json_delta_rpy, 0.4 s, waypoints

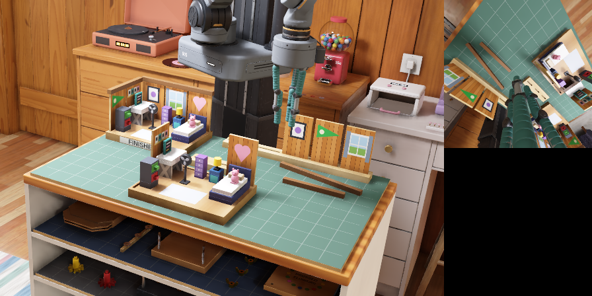R 271 530 192, -1 0 -100, 92 40 0, 26. Base. Camera 1321 1458 681, -62 -68 -38, -76 65 7

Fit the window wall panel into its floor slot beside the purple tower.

{"arm": {"position": {"x": -138.8, "y": 45.5, "z": 0.9}, "rotation": {"roll": 0.1, "pitch": 0.1, "yaw": 0.0}}, "base": {"forward": 0.0, "left": -0.1, "turn_left": 0.0}}
